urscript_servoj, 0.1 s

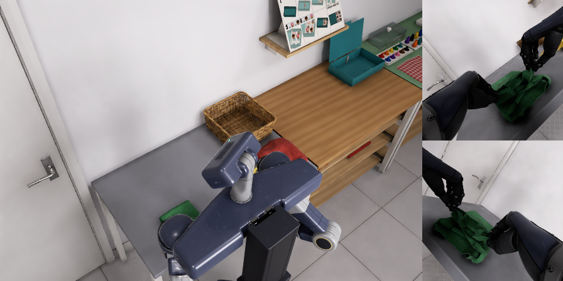R joints -18 -51 -10 116 5 7 -7, 284 -52 860, 50 31 -81, 76 28 58, 0, tips 15 38 125, 19 53 126, 3 52 126, -13 47 121, -28 49 109. L joints -32 -54 -1 117 39 13 -32, 281 91 860, 51 -29 -81, -77 27 -58, 0, tips 13 -44 125, 23 -46 124, 3 -53 127, -12 -47 121, -28 -49 109. Torso joints 618. Base. Camera -482 520 2389, 54 -42 -73, -62 -78 0
servoj([-0.3101, -0.8876, -0.1706, 2.0244, 0.0815, 0.1279, -0.1211]) # right
rq_move(255) # right
set_thumb([0.015, 0.038, 0.125]) # right
set_index([0.019, 0.053, 0.126]) # right
set_middle([0.003, 0.052, 0.126]) # right
set_ring([-0.013, 0.047, 0.121]) # right
set_little([-0.028, 0.049, 0.109]) # right
servoj([-0.5613, -0.9479, -0.0165, 2.0445, 0.6818, 0.2187, -0.5523]) # left
rq_move(255) # left
set_thumb([0.013, -0.044, 0.125]) # left
set_index([0.023, -0.046, 0.124]) # left
set_middle([0.003, -0.053, 0.127]) # left
set_ring([-0.012, -0.047, 0.121]) # left
set_little([-0.028, -0.049, 0.109]) # left
set_torso([0.618])
set_base([0.000, 0.000, 0.0000])

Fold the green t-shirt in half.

servoj([-0.3095, -0.8942, -0.1743, 2.0020, 0.0779, 0.1623, -0.1244]) # right
set_thumb([0.018, 0.061, 0.115]) # right
set_index([0.019, 0.038, 0.120]) # right
set_middle([0.005, 0.045, 0.122]) # right
set_ring([-0.012, 0.047, 0.121]) # right
set_little([-0.028, 0.048, 0.109]) # right
servoj([-0.5801, -0.9497, -0.0249, 2.0203, 0.6762, 0.2587, -0.5421]) # left
rq_move(254) # left
set_thumb([0.018, -0.068, 0.115]) # left
set_index([0.020, -0.036, 0.120]) # left
set_middle([0.004, -0.042, 0.122]) # left
set_base([0.000, 0.000, 0.0004])
